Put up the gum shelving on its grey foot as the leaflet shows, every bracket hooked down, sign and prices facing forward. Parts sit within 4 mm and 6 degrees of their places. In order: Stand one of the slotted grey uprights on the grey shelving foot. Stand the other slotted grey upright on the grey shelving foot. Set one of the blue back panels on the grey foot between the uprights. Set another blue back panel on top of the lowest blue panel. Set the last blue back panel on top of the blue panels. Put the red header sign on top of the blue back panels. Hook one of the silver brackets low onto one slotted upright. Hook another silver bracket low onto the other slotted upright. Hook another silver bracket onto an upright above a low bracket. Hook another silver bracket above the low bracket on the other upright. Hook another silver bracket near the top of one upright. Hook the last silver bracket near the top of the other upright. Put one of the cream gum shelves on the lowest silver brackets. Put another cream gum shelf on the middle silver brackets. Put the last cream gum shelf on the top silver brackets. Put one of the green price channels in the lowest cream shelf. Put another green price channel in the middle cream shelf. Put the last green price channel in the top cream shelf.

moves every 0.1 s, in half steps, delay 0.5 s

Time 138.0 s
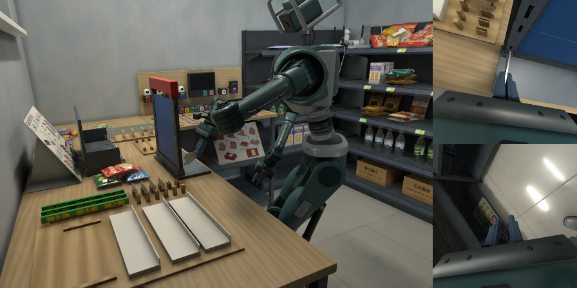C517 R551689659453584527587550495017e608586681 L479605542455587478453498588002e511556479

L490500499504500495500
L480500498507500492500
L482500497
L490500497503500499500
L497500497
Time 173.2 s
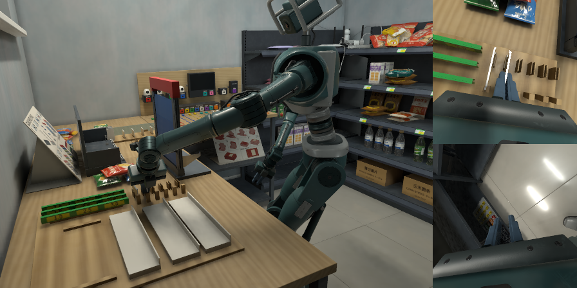C517 R551689659453584527587550495017e608586681 L439616488474581552589499546002e524547459

L545416524497498489500
L568426538495494484500
L586436546493494483500
L593440550490492484500
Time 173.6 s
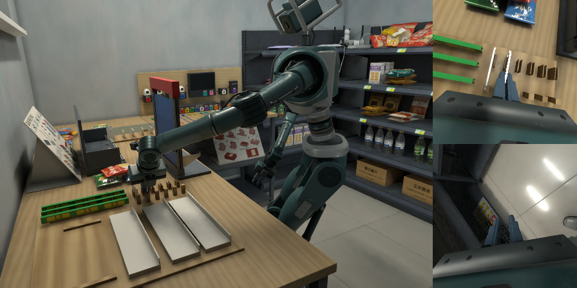C517 R551689659453584527587550495017e608586681 L439614488473581552589499546002e525545458

L592442554490490486500
L590444555488488490500
L587444556488486492500
L584444562487484496500
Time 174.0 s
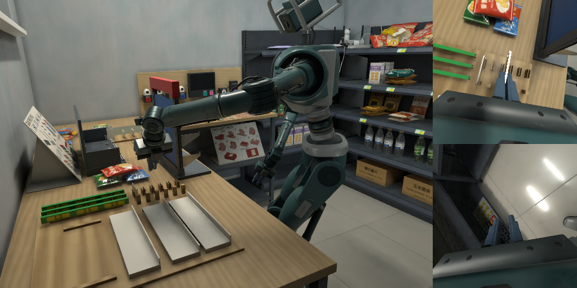C517 R551690659453584527587550495017e608586681 L448595493478584549588495548002e533535451

L577444570487484500500
L563446580489482503500
L545450591492480506500
L519458602494476506500
